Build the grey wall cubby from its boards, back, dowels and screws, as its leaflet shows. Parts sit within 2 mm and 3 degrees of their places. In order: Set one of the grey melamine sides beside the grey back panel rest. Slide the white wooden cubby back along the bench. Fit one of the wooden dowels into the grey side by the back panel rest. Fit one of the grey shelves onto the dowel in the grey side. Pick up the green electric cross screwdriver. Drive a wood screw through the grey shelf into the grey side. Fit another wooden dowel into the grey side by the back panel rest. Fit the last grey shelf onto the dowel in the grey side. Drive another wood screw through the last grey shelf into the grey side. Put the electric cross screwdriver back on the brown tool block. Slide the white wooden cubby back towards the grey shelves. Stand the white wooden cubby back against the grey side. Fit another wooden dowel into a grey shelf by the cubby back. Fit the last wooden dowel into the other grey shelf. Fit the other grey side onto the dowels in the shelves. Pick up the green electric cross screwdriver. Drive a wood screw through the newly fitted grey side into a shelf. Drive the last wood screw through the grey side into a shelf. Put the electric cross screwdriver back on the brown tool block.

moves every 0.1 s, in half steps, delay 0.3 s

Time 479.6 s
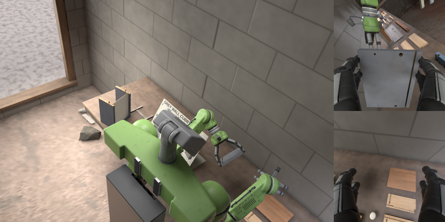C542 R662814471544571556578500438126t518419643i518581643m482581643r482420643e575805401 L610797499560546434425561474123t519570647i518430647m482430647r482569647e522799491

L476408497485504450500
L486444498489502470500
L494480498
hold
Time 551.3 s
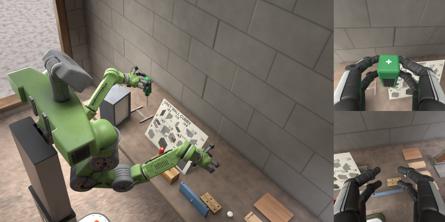C542 R577786479560571536552500415037t518473647i518526647m482527647r482474647e474778440 L491770611577542547552500415035t519524646i518473646m482474646r482525646e404783526

B501528500
B500516500
hold
hold
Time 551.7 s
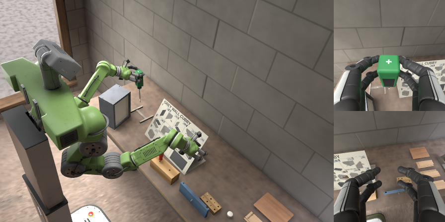C542 R564786494560571536552499415037t518473647i518526647m482527647r482474647e461778456 L478770626577542547552500415035t519524646i518473646m482474646r482525646e391783542

hold
hold
hold
hold
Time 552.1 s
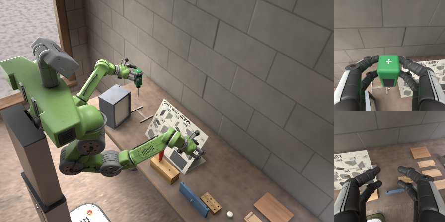C542 R564787494560571536552500415037t518473647i518526647m482527647r482474647e459778459 L478769626577542547552500415035t519524646i518473646m482474646r482525646e388783545

hold
hold
hold
hold
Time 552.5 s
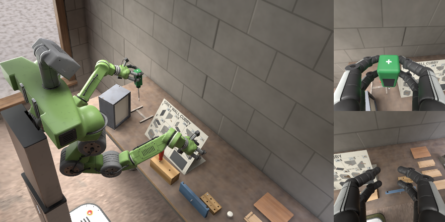C542 R564787495560571536552500415037t518473647i518526647m482527647r482474647e459778458 L477770627577543547552500415035t519524646i518473646m482474646r482525646e389783545

R475504526497490503500e500500500 L479480545508516499500e512504545
R448508560496480505500 L455464598520530499500e513494588
R433510580493476505500 L432452618523536491500
R428510586493474505500 L417452611520538489500
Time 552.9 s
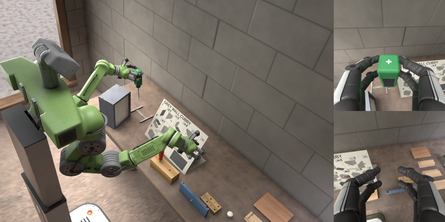C542 R563787495560571537553500415037t518473647i518526647m482527647r482474647e459778459 L477769627578542546551500414035t519524646i518474646m482474646r482525646e388783545

R427510585495474506500 L411456587514546493500
R428510580496474507500 L414462560506554500500
R438510568498474506500 L432474536498554509500
R449510556499478504500 L453488520493550518500
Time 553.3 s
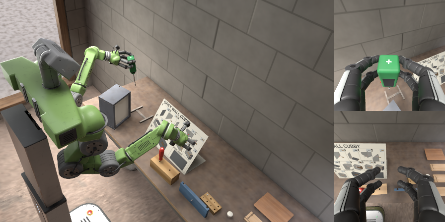C542 R549789513550575543567498426037t518473647i518526647m482527647r482474647e455779460 L463760651590532528525513404035t519524646i518473646m482474646r482525646e388779565

R455510551499480504500 L467496514489546522500
R448510563499478504500 L475504510489538519500
R432512581499472504500e499498510 L483516504493526515500e507450553
R419514594500466506500 L490518499496514510500e506486529
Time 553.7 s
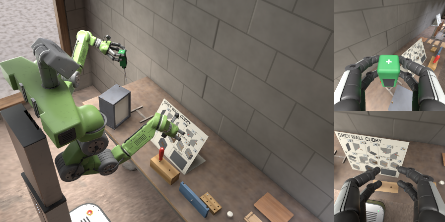C542 R535792528540578549579498439037t518473647i518526647m482527647r482474647e453779462 L449757659591540489485509402035t519524646i518473646m482474646r482525646e384760590

R414516600500464506500 L495508496
R412516601502464504500
R411516603503464503500
R412516604505464504500
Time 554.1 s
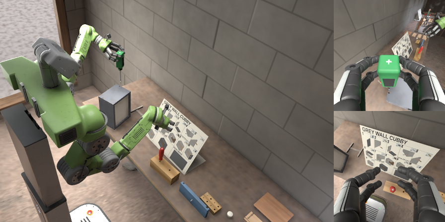C542 R520795547526580555590500457037t518473647i518526647m482527647r482474647e452779464 L446762660584547472467502406035t519524646i518473646m482474646r482525646e384748602

R411516606506462505500
R411516606507462504500
R410516607509464502500
R411516606510464501500
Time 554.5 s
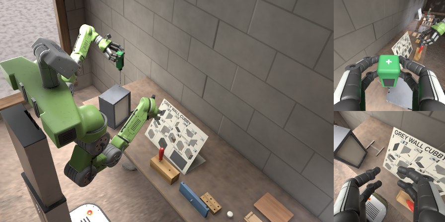C542 R500799571508580560598503483037t518473647i518526647m482527647r482474647e454778472 L446761660584547472467502405035t519524646i518473646m482474646r482525646e385748602

R411514606511464502500
R412514604513464503500
R414514603514466502500
R415514601514468502500
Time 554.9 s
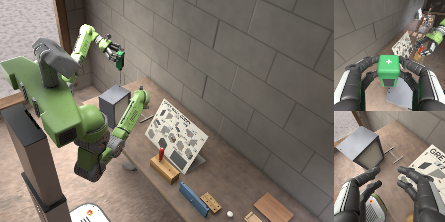C542 R480803595490577564599504510037t518473647i518526647m482527647r482474647e456778485 L446762660584547472468502405035t519524646i518473646m482474646r482525646e385748602

R418514598516468500500
R423514592516472500500
R432512581514476502500
R450516560513480501500 L498496493500502500500
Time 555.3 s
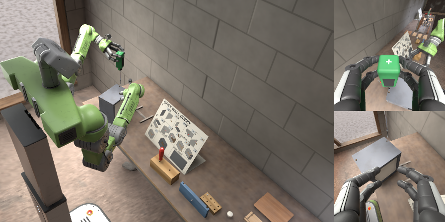C542 R460807618472571565593504536037t518473647i518526647m482527647r482473647e456775501 L446761660584547472468502405035t519524646i518473646m482474646r482525646e385748601

R472524532510490501500
R489530509504496501500 L500494494
R498530499
R501526496
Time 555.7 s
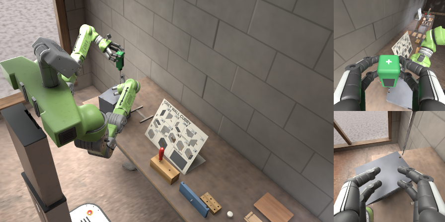C542 R446811635461566564586501552037t518473647i518526647m482527647r482473647e455770517 L446762660584547472467502406035t519524646i518473646m482474646r482525646e385748601

R501526496
R501518496
R501518493
hold
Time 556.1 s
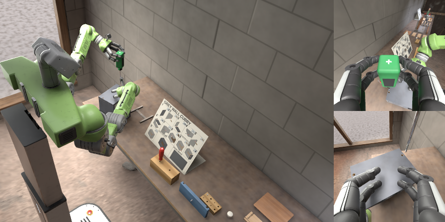C542 R446817636460564565585501552037t518473647i518526647m482526646r482473647e455772519 L446761660583547472467502406035t519524646i518473646m482474646r482525646e385747602

hold
hold
R500518494
Rm500502501e498538499
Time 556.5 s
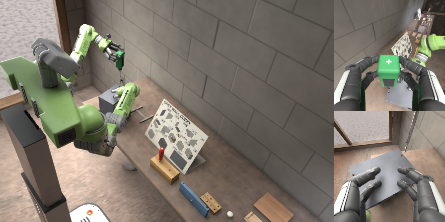C542 R446817636460564566585500552037t518473647i518526647m482526646r482473646e455772519 L446761660584547472467502406035t519524646i518473646m482474646r482525646e385747602

Rr500501501
Rm500503501e500540497
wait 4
Rm500503502
hold
L494506500
Rm500504501 L490514505500498500500
L490516505
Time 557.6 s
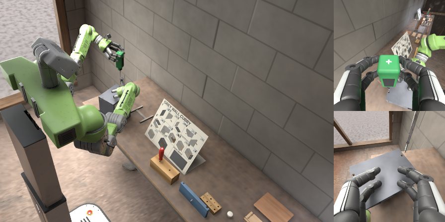C542 R446817636460564565585500552037t518473647i518526647m482526646r482473646e455772519 L446761660584547472467502406035t519524646i518473646m482474646r482525646e385747602

L495514503
Rm500505501 L498508499502500501500
hold
hold
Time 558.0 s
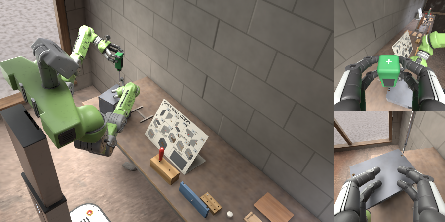C542 R446817636460564566585500552037t518473647i518526647m482526646r482473647e455772519 L444764661584547472468502405035t519524646i518473646m482474646r482525646e384748602

hold
Rm500505502
hold
Rr500500501
L501498498
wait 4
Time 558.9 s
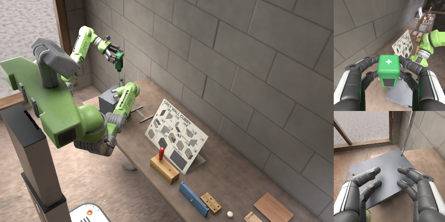C542 R446817636460564566585500552037t518473647i518526647m482526647r482474647e455772519 L444765661584548472468502405035t519524646i518473646m482474646r482525646e384749602

Rm500506501
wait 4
Rr500499501 L498500499
Rm500506502 L498502499
L498506499
L498510499
Rr500498500 L498512499
L501510498
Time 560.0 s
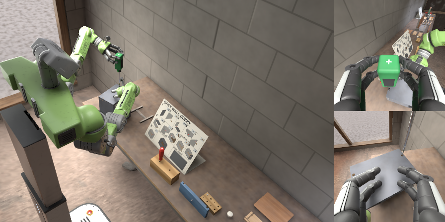C542 R446817636460564565585500552037t518473647i518526647m482526646r482474647e455772519 L444766661584548472468502405035t519524646i518473646m482474646r482525646e384749602

L501506498
hold
Rm500507502
hold
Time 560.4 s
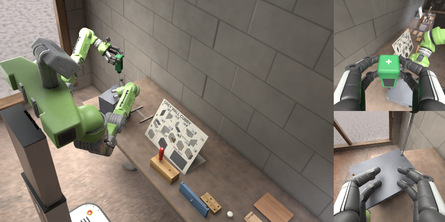C542 R446817636460564566585500552037t518473647i518526647m482526646r482473646e455772519 L444769661584548472468502405035t519524646i518473646m482474646r482525646e384751602

Rr500499501
Rm500508502
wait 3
L500504497
L500510497
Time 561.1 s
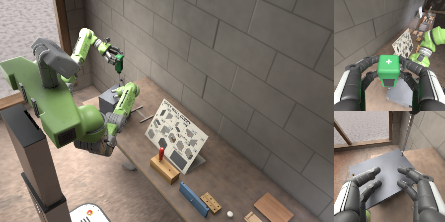C542 R446817636460564566585500552037t518473647i518526647m482526647r482473646e455772519 L444769661584548472468502405035t519524646i518473646m482474646r482525646e384751602

L500512500
Rm500508502 L500510500
L500508497
L500506497
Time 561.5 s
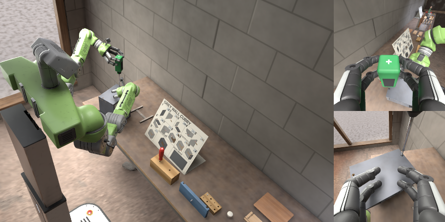C542 R446817636460564566585500552037t518473647i518526647m482526647r482474646e455772519 L444770661584548472468502405035t519524646i518473646m482474646r482525646e384752602

Rm500509501 L500508497
L500512500
L500512500
hold
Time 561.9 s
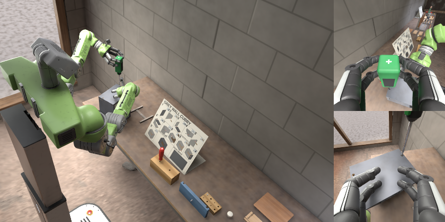C542 R446817636460564566585500552037t518473647i518526647m482526647r482474646e455772519 L444771661584547473468502405035t519524646i518473646m482474646r482525646e384753602

Rm500506502r500497501
hold
Rm500505502
Rr500496501
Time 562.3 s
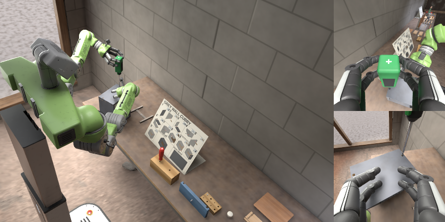C542 R445817636460564566585500552037t518473647i518526647m482529646r482475646e455772519 L444772661584547473468503405035t519524646i518473646m482474646r482525646e384753602

hold
hold
Rm500505501 L501512498
hold
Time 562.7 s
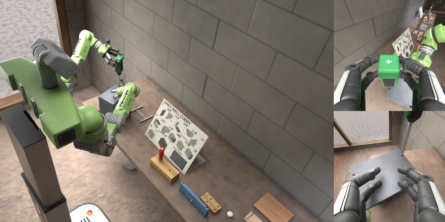C542 R446817636460564566585500552037t518473647i518526647m482528647r482474647e455772519 L444772661584547473468502405035t519524646i518473646m482474646r482525646e384753602

L500514497
hold
Rm500504501 L501516498
hold
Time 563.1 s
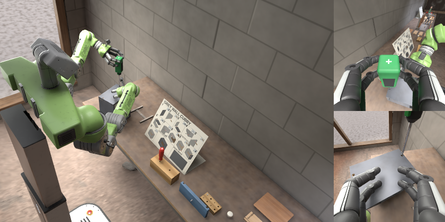C542 R446817636460564566585500552037t518473647i518526647m482528647r482474647e455772519 L444772661584547473468502405035t519524646i518473646m482474646r482525646e384753602

Rr500496501 L501516498
L501518498
hold
Rm500503501 L500520500
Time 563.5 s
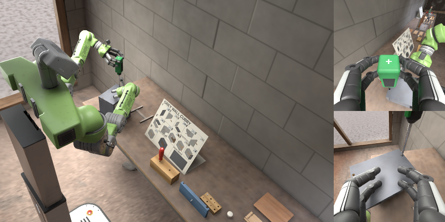C542 R446817636460564566585500552037t518473647i518526647m482528647r482474647e455772519 L444772661584547473468502405035t519524646i518473646m482474646r482525646e384753602

Lt499465482i501552467m501550468r501450469
L501520498
L501522498
hold
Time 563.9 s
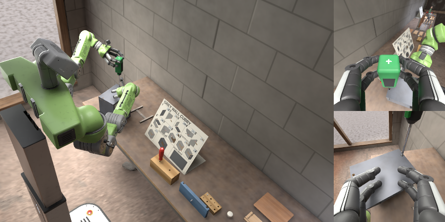C542 R446817636460564566585500552037t518473647i518526647m482528647r482474647e455772519 L444772661584547473468503405035t519524646i518473646m482475646r482525646e384753602

Rm500502501r500495501 L501524498t499464480i500551469m500550469
L501524498
hold
L501526498
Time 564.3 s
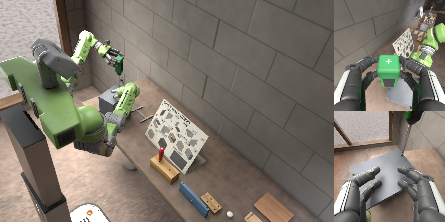C542 R446817636460564566585500552037t518473647i518526647m482528647r482474647e455772519 L444773661584547473468502405035t519524646i518473646m482475646r482525646e384753602

Rm500501501 L501526498
L500528497
R501518496497500500500
Rm500501501 L501528498
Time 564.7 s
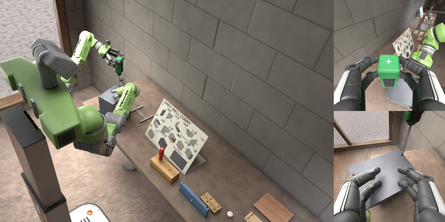C542 R446817636460564566585500552037t518473647i518526647m482528647r482474647e455772519 L444773661584547473469502405035t519524646i518473646m482474646r482525646e384754602

L501530498
L501530498
L501530498
Rm500500501 L501532498
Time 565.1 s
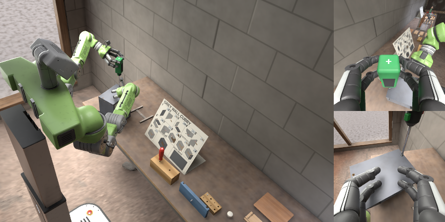C542 R446817636460563566585500552037t518473647i518526647m482527647r482473647e455772519 L444773661584547473469503405035t519524646i518473646m482474646r482525646e384754602

hold
Rm500499500 L501532498
Rr500497501 L503534500
hold
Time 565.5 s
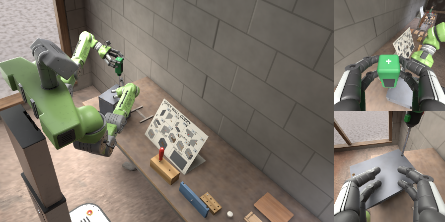C542 R446817635460563566585499552037t518473647i518526647m482528647r482473647e455772519 L444774661584547474469503405035t519524646i518473646m482474646r482525646e384754602

Rr500498501 L501534498
Rm500499499 L501536498
hold
Rr500498501 L501536498
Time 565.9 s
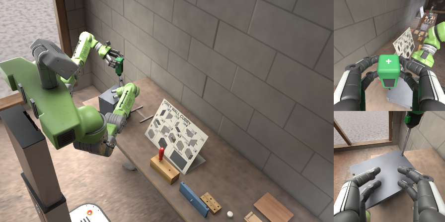C542 R446817635460563566585499552037t518473647i518526647m482528647r482472647e455772519 L444774661584547474469503405035t519524646i518473646m482475646r482525646e384755602

Rm500499500r500498501 L503538500
Rm500499500
hold
L500538500
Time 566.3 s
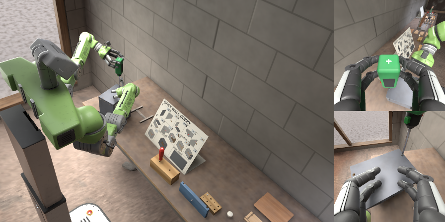C542 R445817635460563566585500552037t518473647i518526647m482527647r482473647e455772519 L444774661584547474469503405035t519524646i518473646m482475645r482525646e384755602

L500538500
L501538498
L503540500
hold
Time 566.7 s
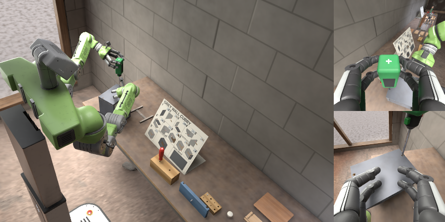C542 R445817635460563566586500552037t518473647i518526647m482527647r482473647e455772519 L445775661585547474469503405035t519524646i518473646m482475645r482525646e384755602

Rm500498500
hold
Rr500498500 L501538498
hold
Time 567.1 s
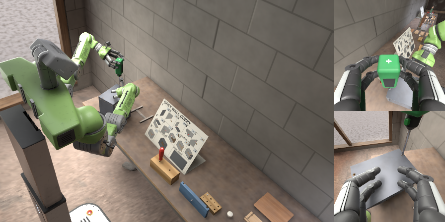C542 R445817635460563566586500552037t518473647i518526647m482527647r482473647e455772519 L445775661585547474469503405035t519524646i518473646m482475645r482525646e384755602

hold
Rm500499500
hold
Rr500499501
